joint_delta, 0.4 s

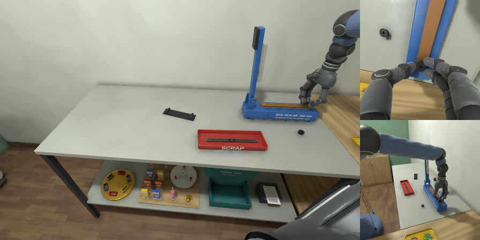R joints 1 112 -22 85 -70 24 106, 496 -928 101, 1 0 -100, 94 -35 0, 17, tips 0 -21 177, 15 18 177, -15 20 178. Torso joints 566. Camera 129 -45 591, 69 -32 -65, -42 -91 -1

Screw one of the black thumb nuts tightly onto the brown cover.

R457542476506568543182515t500493499i500509500m500507500
